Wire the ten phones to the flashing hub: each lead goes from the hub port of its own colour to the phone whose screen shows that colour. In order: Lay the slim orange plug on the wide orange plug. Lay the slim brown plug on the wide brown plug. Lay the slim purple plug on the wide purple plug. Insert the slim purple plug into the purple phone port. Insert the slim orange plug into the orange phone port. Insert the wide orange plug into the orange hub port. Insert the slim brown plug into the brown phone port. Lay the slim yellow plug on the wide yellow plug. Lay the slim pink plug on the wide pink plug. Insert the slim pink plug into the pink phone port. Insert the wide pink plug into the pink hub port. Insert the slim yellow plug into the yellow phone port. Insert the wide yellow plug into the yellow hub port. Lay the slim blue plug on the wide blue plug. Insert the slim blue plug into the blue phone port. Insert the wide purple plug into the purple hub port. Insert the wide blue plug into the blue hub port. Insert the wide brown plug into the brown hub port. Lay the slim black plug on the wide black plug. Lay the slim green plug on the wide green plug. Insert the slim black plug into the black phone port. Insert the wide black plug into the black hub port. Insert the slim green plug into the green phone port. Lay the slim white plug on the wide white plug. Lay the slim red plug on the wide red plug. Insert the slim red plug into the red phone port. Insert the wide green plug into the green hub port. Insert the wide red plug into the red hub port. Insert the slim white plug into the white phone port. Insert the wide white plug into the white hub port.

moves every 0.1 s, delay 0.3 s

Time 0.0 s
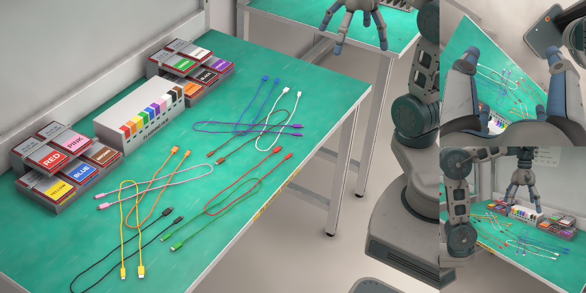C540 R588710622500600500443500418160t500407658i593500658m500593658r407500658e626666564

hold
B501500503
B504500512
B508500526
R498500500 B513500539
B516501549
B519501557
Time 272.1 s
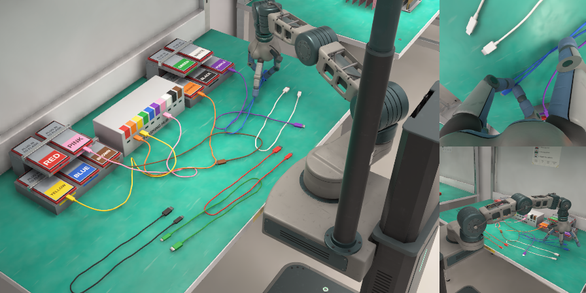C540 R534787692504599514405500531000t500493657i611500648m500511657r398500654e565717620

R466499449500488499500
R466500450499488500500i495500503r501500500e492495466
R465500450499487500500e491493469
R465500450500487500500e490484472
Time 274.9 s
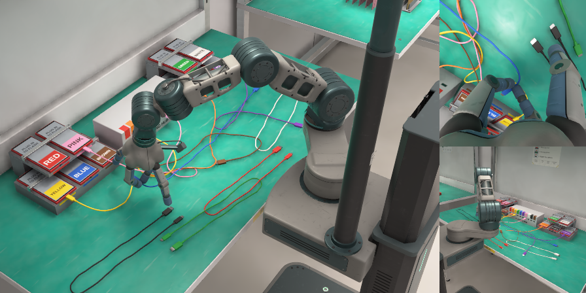C540 R440780546486598511439500421000t500493657i597500656m500511657r403500655e515695560

R476510518
R485505512
R491503508
R496501504
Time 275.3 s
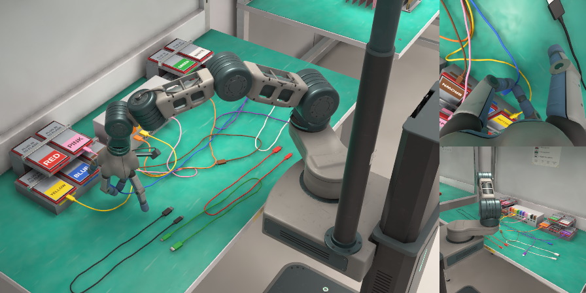C540 R426786547486598510444500417000t500493657i597500656m500511657r403500655e500704559

R498500502
hold
hold
hold
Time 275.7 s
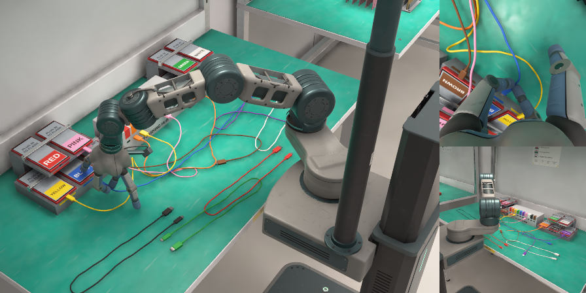C540 R420789551485598510444500417000t500493657i597500656m500511657r403500655e497706561

R491500506501500500500
R482501512501500499500
R483502512501499499500
R489501509
R494499505
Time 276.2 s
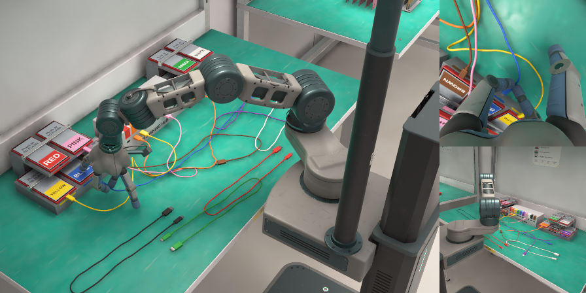C540 R418788552485598511444500417000t500493657i597500656m500511657r403500655e495706561

R495500504
R496500503e496506500
hold
hold
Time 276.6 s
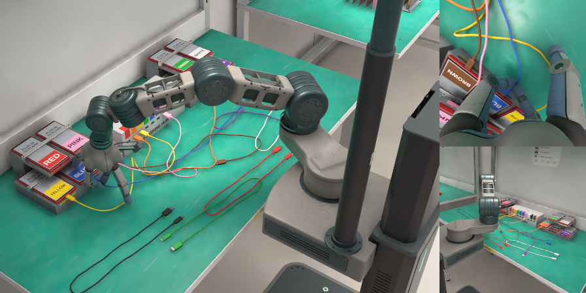C540 R413789556486598511444501417000t500493657i597500656m500511657r403500655e490708561

hold
R497498503
R496498504
hold
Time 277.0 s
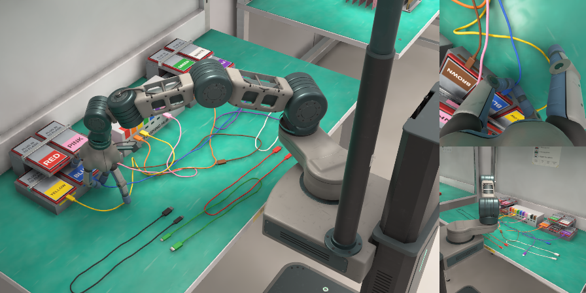C540 R412789556486598511445502417000t500493657i597500656m500511657r403500655e490709561

R496499503
R496499503
hold
hold
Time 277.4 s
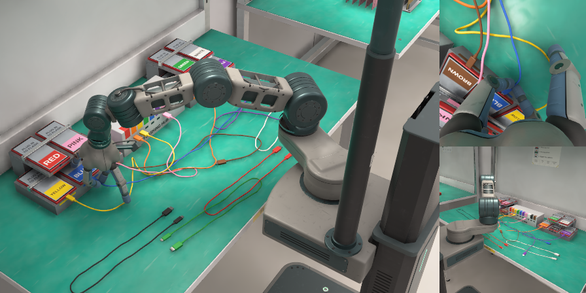C540 R412789556486598511445502417000t500493657i597500656m500511657r404500656e490709561

R494499505
R492499507
hold
hold
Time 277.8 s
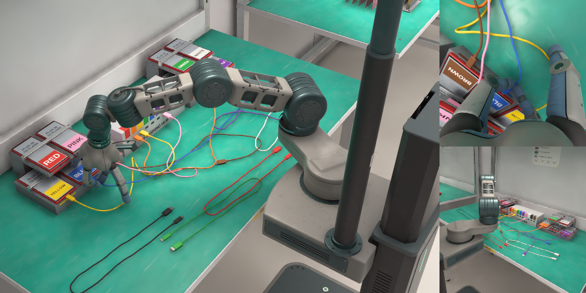C540 R412788556486598511445502417000t500493657i597500656m500511657r405500656e489709561

hold
R493500506
R492500507
hold
hold
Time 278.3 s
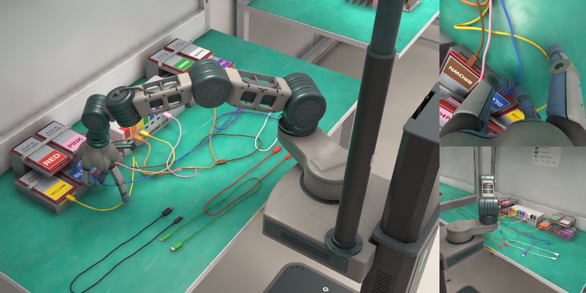C540 R411788557487598511445502416000t500493657i597500656m500511657r407500658e489710561

R493499506t500522485m500467476r496500499
R495499504t500515490i507500496m500475483r491500496
R497499503t500501497i515500491m500492495r485500493
R498498503t500491500i519500488m500505500r476500486
R500497502t500490501i518500487m500507501r476500486
R502497501t500490502i514500489m500508501r473500483
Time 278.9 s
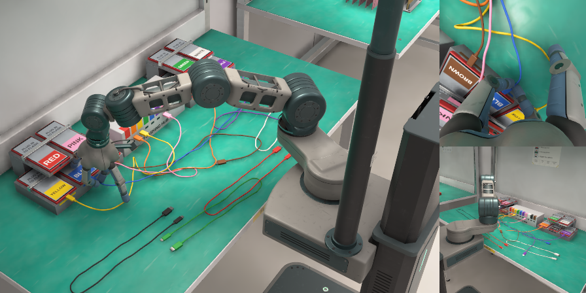C540 R411788557487598511445502417000t500492657i599500655m500511657r407500658e489709561

R506495498t500497501i508500494m500504501r472500481
R510492494t500495500i504500497m500506500r472500479
R516486489501501502500r473500479
R519481486r476500480
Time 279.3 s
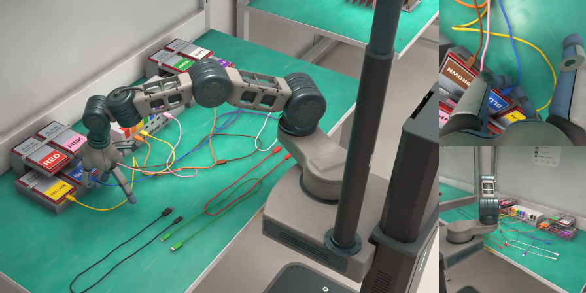C540 R412789556487599511445502416016t500482657i620500641m500517657r401500655e489709561

R517479488r478500480
R513484492r486500486
R506492496r501500501
Rr506500506
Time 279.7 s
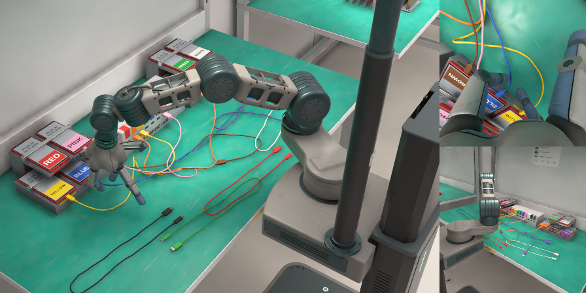C540 R418785552487598511444502417025t500478657i624500638m500522657r379500640e495704560

Rr506500507
hold
R502499501500501500500t500505500m500495500
R510495505500505500500t500502499m500496498r502500502
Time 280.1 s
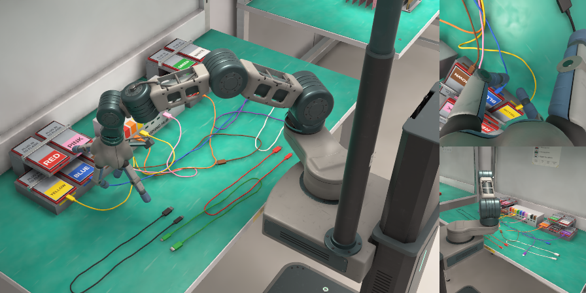C540 R422780550486598512444502417026t500477657i624500638m500523657r370500632e499701559

R520491511500510500500t500512494i498500502m500481490r503500503e518494505
R533492519500517500500t500504501i500500499m500496501r501500500
R544496525500522500500t500500502m500501503
R550499528500525500500t500499503m500504505
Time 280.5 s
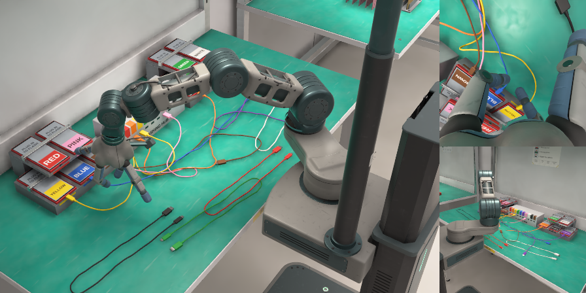C540 R423780551486598512442502419020t500480657i624500638m500520657r376500638e500700560

R551499529499527500500t500501500m500500501
R552499529499527499500t500514492i498500502m500480488r502500502
R552500529500526499500t500502500i500500499m500498500r499500499e539488509
R552500529500526499500t500507496i499500501m500488493r501500501e537488508
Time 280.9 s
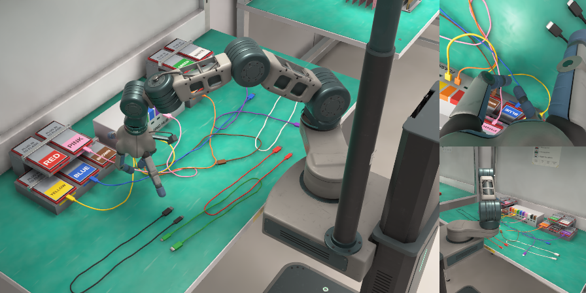C540 R440777561489598516420501439012t500484657i624500638m500515657r376500639e514695564

R552500529500527499500t500508495i494500505m500486491r506500505e533479511
R551500529500527499500t500496502i501500499m500505503r499500499e530474513
R551500530500526499500t500496503i499500500m500504503r501500500e531477513
R552499530499526499500t500497502i497500502r503500502e532483512
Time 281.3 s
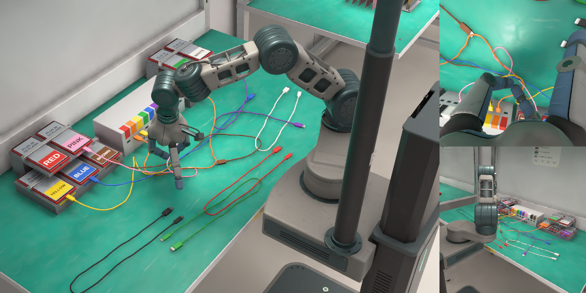C540 R460777572495598518405501470000t500490655i623500639m500508654r377500639e532689569

R552499529499526500500t500508496i494500505m500489494r506500505e531484512
R551500529500527499500t500498501i504500497m500503502r496500497e531487509
R550500529500527499500t500504498i502500498m500494497r498500498
R551500529500526499500t500499501i493500505m500502501r507500505
